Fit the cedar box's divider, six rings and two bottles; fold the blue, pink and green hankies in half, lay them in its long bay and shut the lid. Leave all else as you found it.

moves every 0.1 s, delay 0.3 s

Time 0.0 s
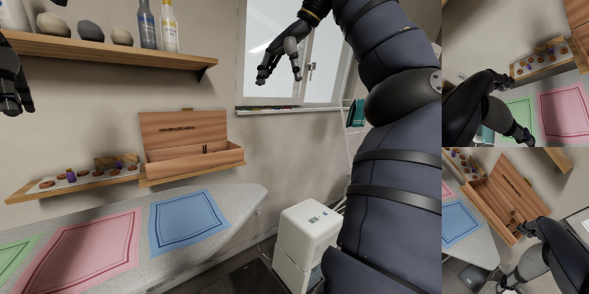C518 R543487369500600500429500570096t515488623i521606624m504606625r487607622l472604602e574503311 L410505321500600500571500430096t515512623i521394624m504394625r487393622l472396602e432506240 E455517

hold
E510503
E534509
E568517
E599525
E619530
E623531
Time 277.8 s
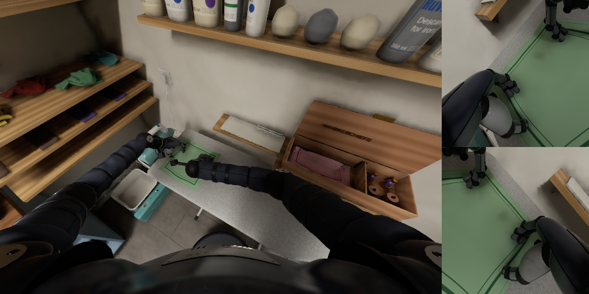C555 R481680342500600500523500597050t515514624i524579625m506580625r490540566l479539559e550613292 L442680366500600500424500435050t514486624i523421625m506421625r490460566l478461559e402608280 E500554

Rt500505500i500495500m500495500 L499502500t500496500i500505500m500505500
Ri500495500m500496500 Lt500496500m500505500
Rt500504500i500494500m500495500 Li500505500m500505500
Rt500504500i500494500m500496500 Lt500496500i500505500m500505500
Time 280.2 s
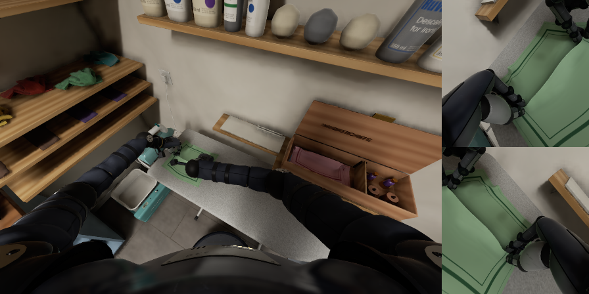C555 R480680343500600500523500597000t515536626i524550626m507552626r490540566l479539559e550613293 L442679366500600500424500435000t515463626i524452625m507451627r490460566l478461559e402608280 E500554

Rr500500497l500500498 Lr500500497
Ri498493498r500500497l500500498 Lr500500497l500500498
Rr500500497l500500498 Lr500500497l500500498
Rl500501498 Ll500499498
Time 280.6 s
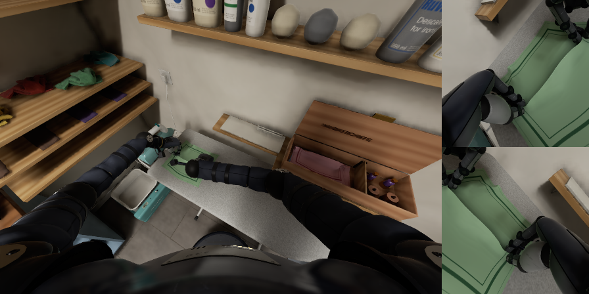C555 R480680343500600500522500597000t515536625i525550625m506551626r490540562l479540556e550613293 L442679366500600500424500435000t515462625i524452625m507451627r490460562l479461556e402607280 E500554

Rr500501498l500501498 Lr500499498l500499498
Rl500501498
Ll500499498
Rr499501499 Lr500499499
hold
R500502499r500501499 Lr500499499
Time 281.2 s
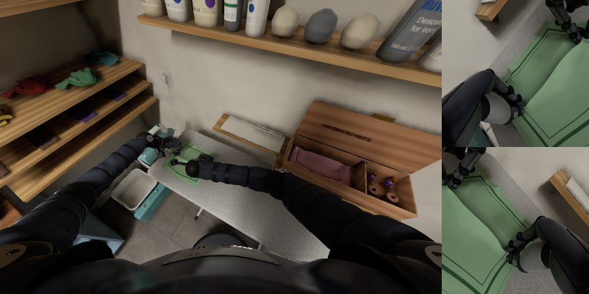C555 R480680343500600500522500597000t515536625i525550626m506551626r491541559l478541553e550613293 L442679366500600500424500435000t515462625i524452625m507451627r490459559l478460553e402607280 E500554

Rr500501499
hold
hold
hold
hold
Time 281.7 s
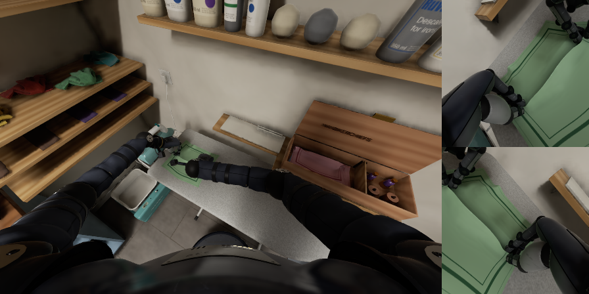C555 R480680342500600500522500597000t515536625i525549625m506551626r490542557l478541552e550613293 L442679366500600500424500435000t515462625i524452625m507451627r490458557l478459552e402607280 E500554

hold
hold
L499502500
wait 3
R500501500t501514496i497493497m500493497 Lt501487496i498505498m499507496r499499499
R500500500r500501499l500501499 L500501500
R500498500t501515495 L500499500
R500497500i497492497 L500497500l500499499
R500495500m498493496 L500495500r500499499
R500494500 L500494500
R501493500r500500499 L500492500
R501492500 L500492500
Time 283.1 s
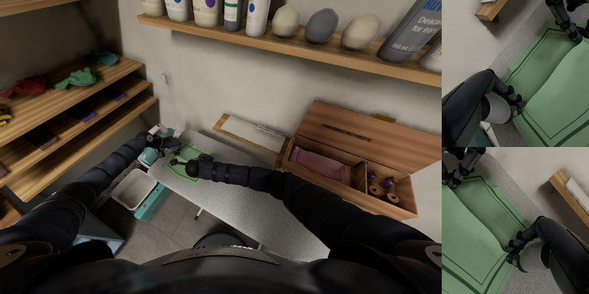C555 R481679342500600500522500597000t515536625i525549625m507550626r490543557l478542551e551612292 L442679365500600500424500435000t515459624i523452625m506453625r490457557l478458551e402607279 E500554

R500492500 L500492500
R500492500 L500492500
R500492500 L500492500t500496499i500499500m500498499r500501503l501501502
R500493500 L500493500r500502504l501502504
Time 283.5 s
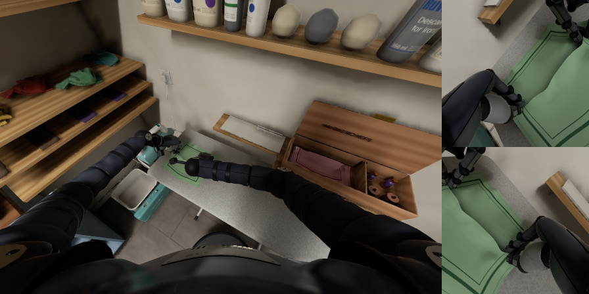C555 R481675342500600500522500597000t515536625i525549625m506550626r490543556l478542551e552612293 L442676365500600500424500435000t515459624i523452625m506453625r490457556l478458551e400606279 E500554

Lt500495498i499501499r500502505l501502504
Lt500497499i499501499
Lt500497499i499502499
hold
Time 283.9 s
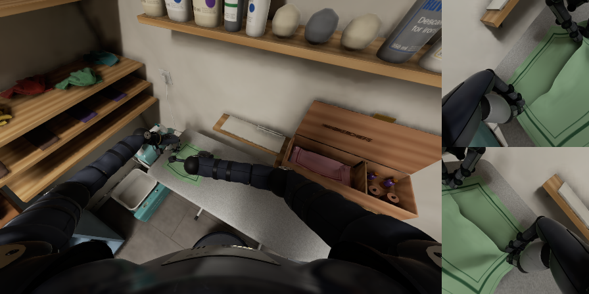C555 R481672342500600500523500597000t515536625i525549625m506550626r490543556l478542551e552611294 L442672366500600500424500435000t515458624i524450625m507451625r490458559l479459554e399605279 E500554

Lt500498499i500502500
L501501499t500503499i501497500m500495500l500500501
L501502499t500512500i502488501m500486501r500500502l500500502
L501503499t500518500i501482500m501479501r500502503l500500503
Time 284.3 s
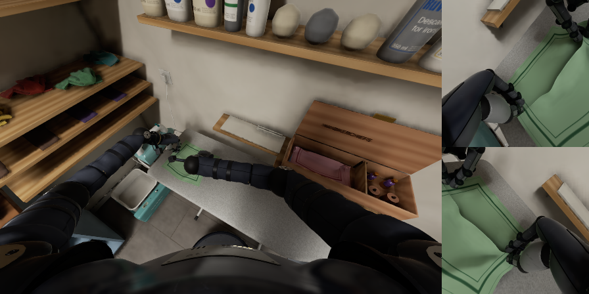C555 R481673342500600500523500597000t515536625i525549625m506550626r490543556l478542551e552611294 L442673365500600500424500435000t515458624i524449626m507450625r490459562l479460555e399605279 E500554

L501504499t500516501m499484501r500501503l500500502
L500505500t500509500i499491499m499492499r500500502l500500502
L500505500
L500505500t500501500i499498500r500500501
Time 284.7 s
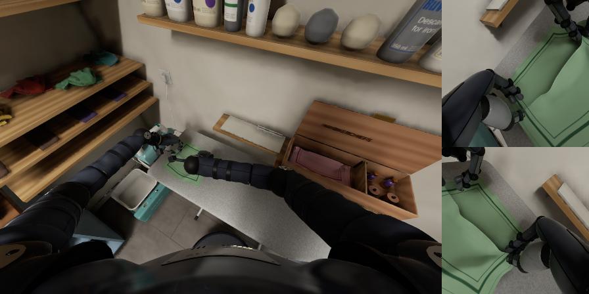C555 R481673342500600500523500597000t515536625i525549625m506550626r490543556l478542551e552611294 L442674365500600500424500435027t515474624i525434626m507431626r490460564l478460558e399606279 E500554

L500506500l501501501
L500506500
L500505500
L500505500
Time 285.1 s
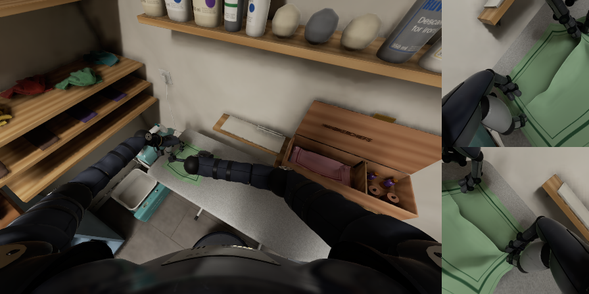C555 R481673342500600500523500597000t515536625i525549625m506550626r490543556l478542551e552611294 L442676365500600500424500435033t515477624i524430625m506429625r490460566l478461559e401607279 E500554

L500505500
L500504500
L501503500
L501503500
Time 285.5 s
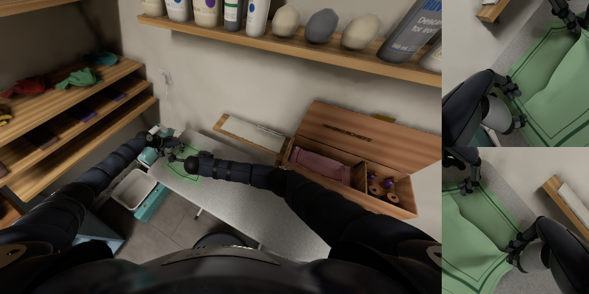C555 R481673342500600500523500597000t515536625i525549625m506550626r490543556l478542551e552611294 L442679365500600500424500435033t515477624i524430625m506429625r490460566l479461560e402607279 E500554

L500503499
L500502499
Lt500505500i500494500m500495500
Lt500513501i500484500m500487501
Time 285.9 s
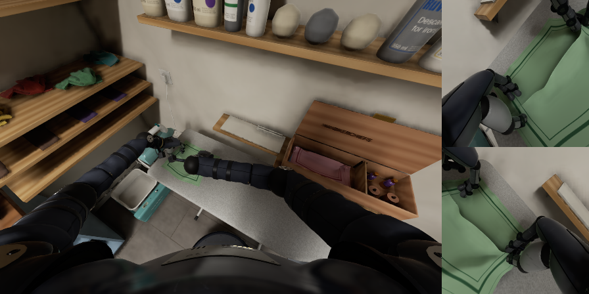C555 R481673342500600500523500597000t515536625i525549625m506550626r490543556l478542551e552611294 L443680365500600500424500435033t515477624i524430625m506429625r490460566l479461560e402608279 E500554

Lt500516500i500478499m500484500
L500502500t500515500i500479499m500487500
Lt500511499i500492499m501491500
Lt500508499i500503500m501493500
Lt500503500i500506501
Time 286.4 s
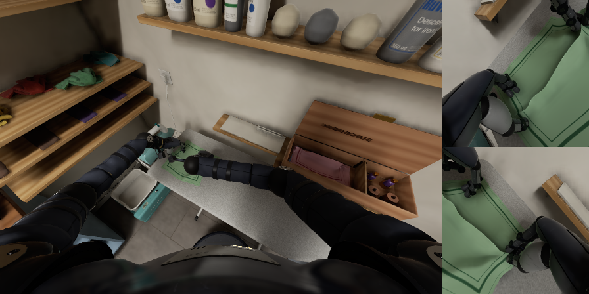C555 R481673342500600500523500597000t515536625i525549625m506550626r490543556l478542551e552611294 L443680365500600500424500435061t515490625i524411625m506417625r490460566l479461560e402608279 E500554

Lt500498500m500495501
Lt500496500
Lt500495501i500503501m500501501l500500499
Lt500492500i500506500m500505500r500500497l500500498
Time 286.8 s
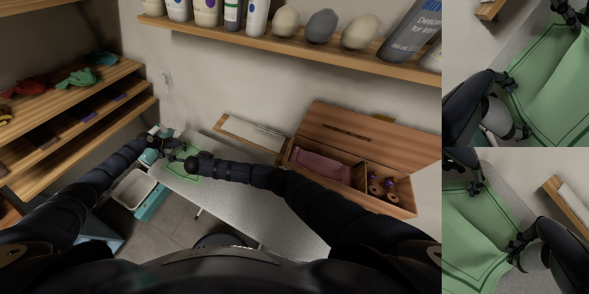C555 R481673342500600500523500597000t515536625i525549625m506550626r490543556l478542551e552611294 L442680365500600500424500435073t515498624i524411625m507411624r490460566l479461560e403608279 E500554

Lt500499500i500501499m500501500r500499500l500499500
Lt500501500i500499500r500500501l500500501
Lt500503500
Li500499500m499499501
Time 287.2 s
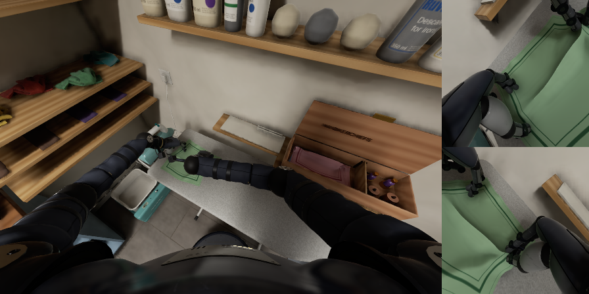C555 R481673342500600500523500597000t515536625i525549625m506550626r490543556l478542551e552611294 L443680366500600500424500435063t515492624i524414626m507413625r490460564l479461559e402608279 E500554

Lt500502500
hold
R500500500 Lt500499500
Lt500499500
hold
Lm500499501
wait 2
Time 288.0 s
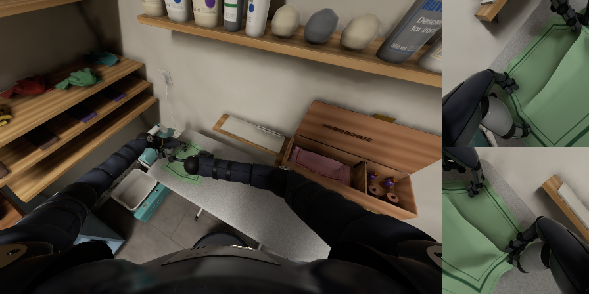C555 R481672342500600500523500597000t515536625i525549625m506550626r490543556l478542551e552611294 L443680366500600500424500435067t515494624i524412625m506413625r490460566l478461560e402608279 E500554

Lt500495500i500506500m500505500
hold
Lt500495500i500506500m500505500
Lt500495500i500505500m500505500
Li500505500m500505500
Lt500496500i500505500m500505500
Lt500496500i500505500m500505500
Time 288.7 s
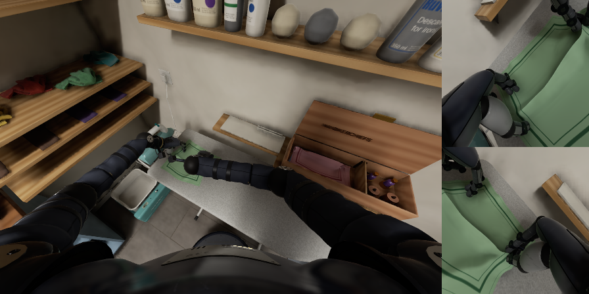C555 R481673342500600500523500597000t515536625i525549625m506550626r490543556l478542551e552611294 L443680366500600500424501435057t515489624i524419625m506415625r490460566l478461560e402608279 E500554

Lt500496500i500505500m500505500
Lt500496500i500504500m500505500
Lt500496500i500504500m500505500
Lt500496500i500504500m500505500
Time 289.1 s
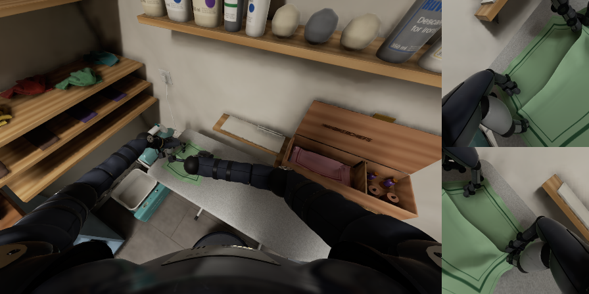C555 R481672342500600500523500597000t515536625i525549625m506550626r490543556l478542551e552611294 L443680366500600500424500435049t515486624i523425625m506419625r490460566l478461560e402608279 E500554

Lt500495500i500504500m500505500
Li500504500m500505500
Lt500495500i500504500m500505500
Lt500494500i500504500m500505500
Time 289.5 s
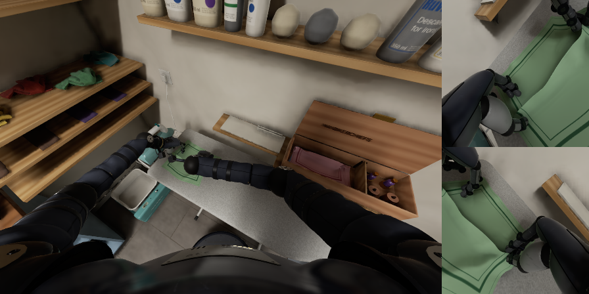C555 R481672342500600500523500597000t515536625i525549625m506550626r490543556l478542551e552611294 L443680366500600500424500435040t515482625i523431625m506423625r490460566l478461560e402608279 E500554

Li500505500m500505500
Lt500493500i500505500m500505500
Lt500493499i500505500m500505500
Lt500492499i500505500m500505500
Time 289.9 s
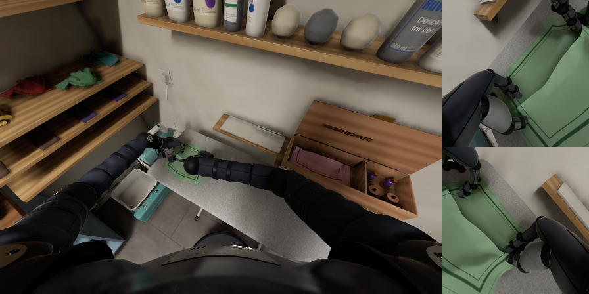C555 R481672342500600500523500597000t515536625i525549625m506550626r490543556l478542551e552611294 L442680366500600500424500435034t515480625i524435625m506428625r490460566l478461560e402608280 E500554

Lt500492499i500505500m500505500
Lt500495500i500505500m500505500
Lt500496500i500506500m500506500
Lt500495500i500506500m500506500
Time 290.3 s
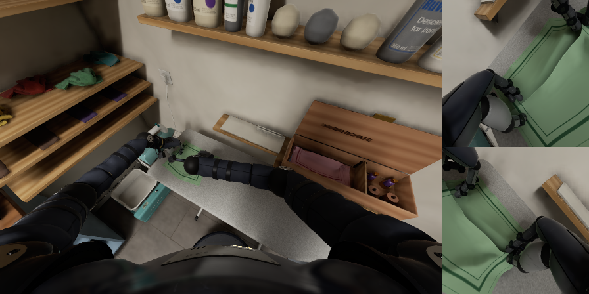C555 R481672342500600500523500597000t515536625i525549625m506550626r490543556l478542551e552611294 L443680366500600500424500435022t515474624i524441625m506434625r490460566l478461560e403608280 E500554

Lt500495500i500507499m500506500
Lt500495500i500508498m500506500
Lt500494500m500506500
Lt500494500m500506500
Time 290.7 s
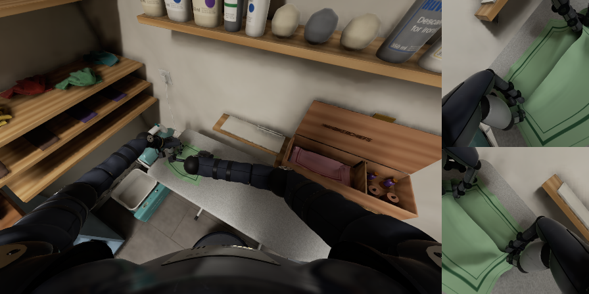C555 R481672342500600500523500597000t515536625i525549625m506550626r490543556l478542551e552611294 L443680366500600500424500435009t515468625i524446627m506442626r490460566l478461560e402608280 E500554

Lt500493499m500501499
Lt500492499
Lt500492499
Lt501495498i499501499m500503499
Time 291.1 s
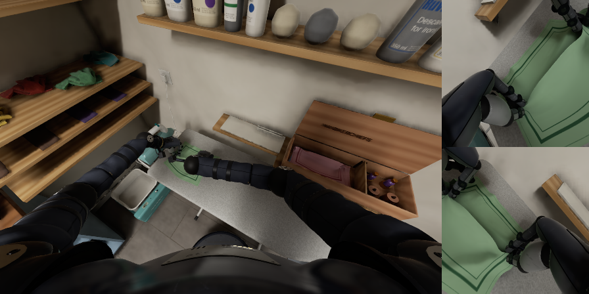C555 R481672342500600500523500597000t515536625i525549625m506550626r490543556l478542551e552611294 L443680366500600500424500435000t515464625i524453625m507447626r490460566l478461560e402608280 E500554

Lt501492497i498503499m499506498r500499498l501500498
Lt501492497i498504499r500500497
Lr500500497l501500497
Lr500500497
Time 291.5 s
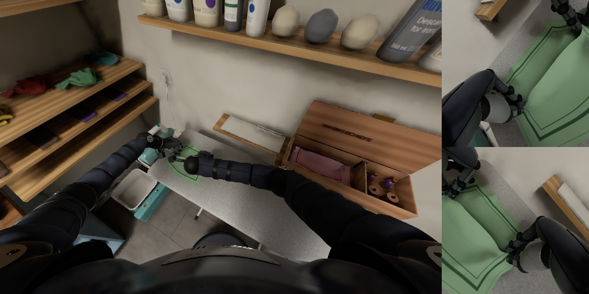C555 R481672342500600500523500597000t515536625i525549625m506550626r490543556l478542551e552611294 L442680366500600500424500435000t514460625i524453624m507447625r490460566l478461560e402608280 E500554

Lr500500497l501500497
Lr500500497
Lr500500497l500500498
Lr500499498l500499498
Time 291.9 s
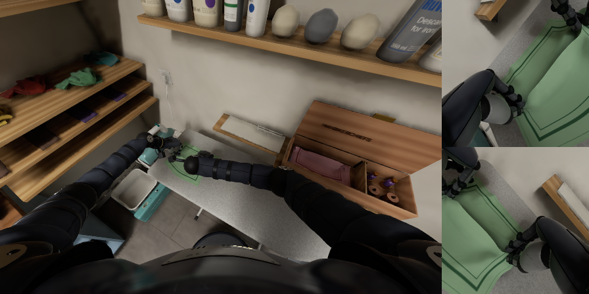C555 R481672342500600500523500597000t515536625i525549625m506550626r490543556l478542551e552611294 L442680365500600500424500435000t514460625i523454624m506448625r490460562l479461557e402608280 E500554

Lr500499498
Ll500499499
Lr500499499l500499499
hold
L500502500r499499499
Lr499499499
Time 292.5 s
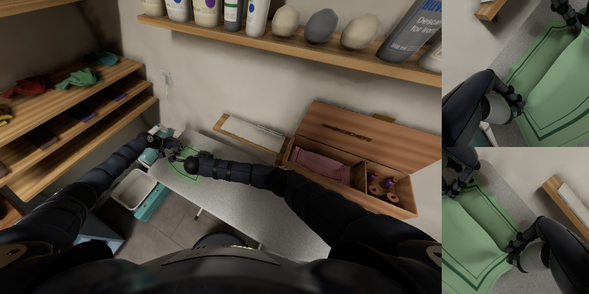C555 R481672342500600500523500597000t515536625i525549625m506550626r490543556l478542551e552611294 L442680365500600500424500435000t514460625i523454624m506448625r490458558l479459552e402608280 E500554

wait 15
L500501500t502489497i499504499m500505498r500499499l500500499
L500500500t502489496l500499499
L500498500t502489496
L500497500
L500495500
L500494500
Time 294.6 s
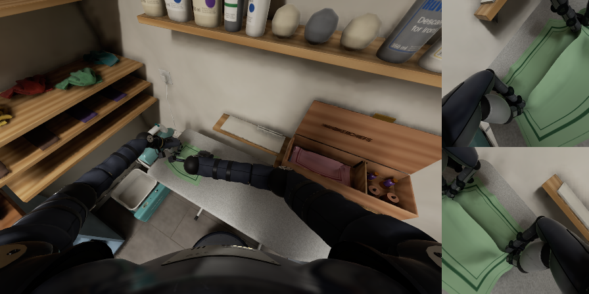C555 R481673342500600500523500597000t515536625i525549625m506550626r490543556l478542551e552611294 L443679365500600500424500435000t514460624i524455624m506448625r490457557l478458551e402608279 E500554

L500493500m500505498
L500492500r500499499
L500492500
L500492500
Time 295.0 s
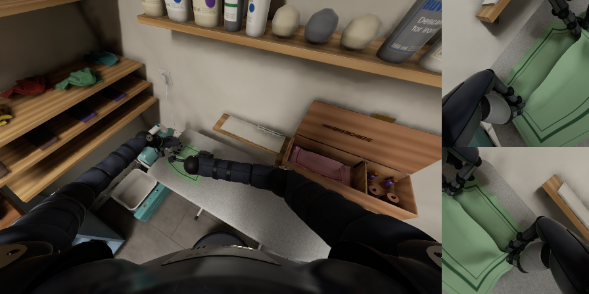C555 R481672342500600500523500597000t515536625i525549625m506550626r490543556l478542551e552611294 L442678365500600500424500435000t514460624i524455624m506448625r490457557l478458551e401607279 E500554

L500492500i498503499
L500493500
L501496500
hold
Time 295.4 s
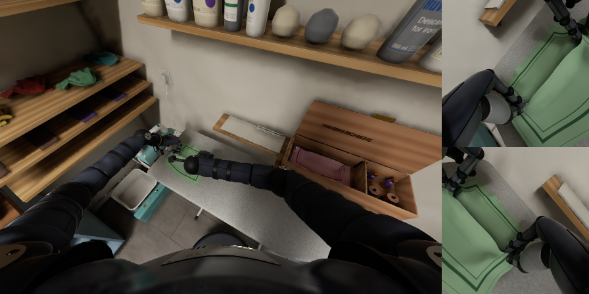C555 R481673342500600500523500597000t515536625i525549625m506550626r490543556l478542551e552611294 L442674365500600500424500435000t514460624i524455624m507448626r490457556l478458551e400606279 E500554

hold
L500500500
hold
hold
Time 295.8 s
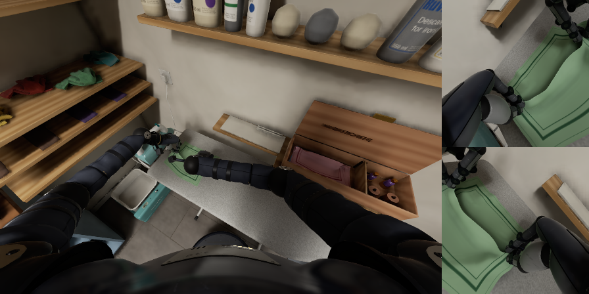C555 R481673342500600500523500597000t515536625i525549625m506550626r490543556l478542551e552611294 L443673365500600500424500435000t514459624i523455624m507448626r490456556l478458551e399605279 E500554

hold
hold
hold
hold
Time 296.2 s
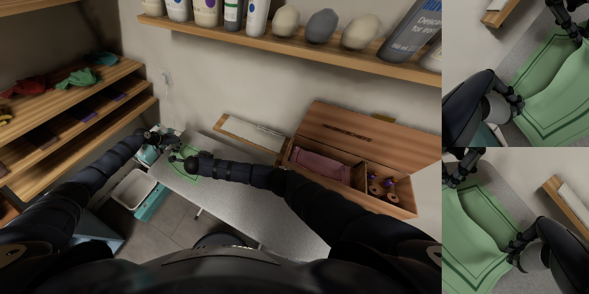C555 R481673342500600500523500597000t515536625i525549625m506550626r490543556l478542551e552611294 L442673365500600500424500435000t513458623i523454624m507449625r490456556l478458551e399605279 E500554

hold
L499500499i499501499
L498500499t503496499i500496501m499501499r500501501
Lt502508501i502487502m500490500r500502504l500501501
L500501499t502520501i502479501m500484500r500501506l501503505
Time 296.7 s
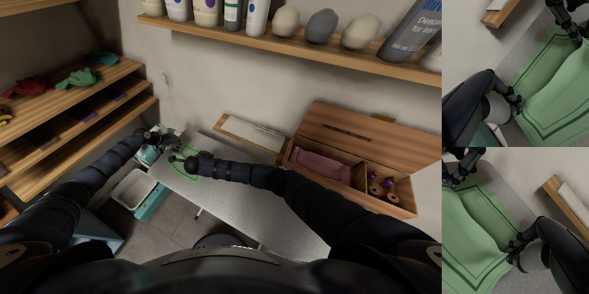C555 R481673342500600500523500597000t515536625i525549625m506550626r490543556l478542551e552611294 L442673365500600500424500435000t513458623i523453625m507449625r490456556l478458551e399605279 E500554

L500502499t501522501i500479500m500481500r500502508l501502504
L500502500i499486499m500486500l500501503
L500503500m500493500l500500502
L501504500r500500502
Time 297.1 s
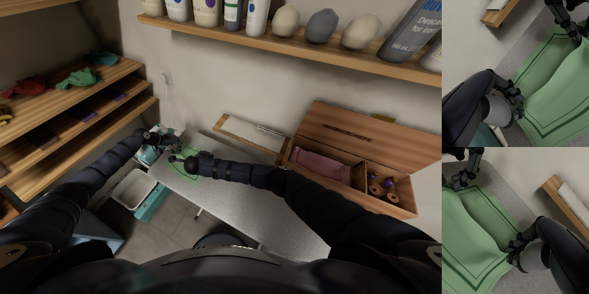C555 R481673342500600500523500597000t515536625i525549625m506550626r490543556l478542551e552611294 L442673365500600500424500435026t515474625i525433626m506433625r490459562l479461555e399606278 E500554

L500505500i500499500r500500501l501500502
L500506500
L500507500l500500502
L500507500
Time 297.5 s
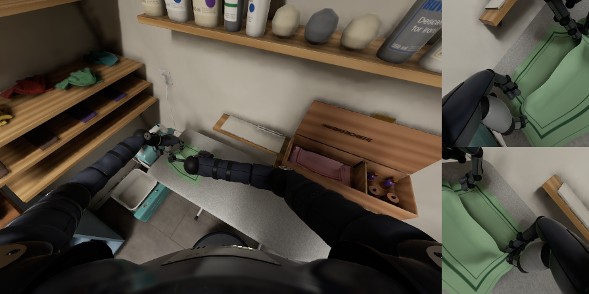C555 R481673342500600500523500597000t515536625i525549625m506550626r490543556l478542551e552611294 L442675365500600500424500435038t515480624i524427625m506427625r490460566l478461557e400606278 E500554

L500506500
L500506500
L500505500
L500505499
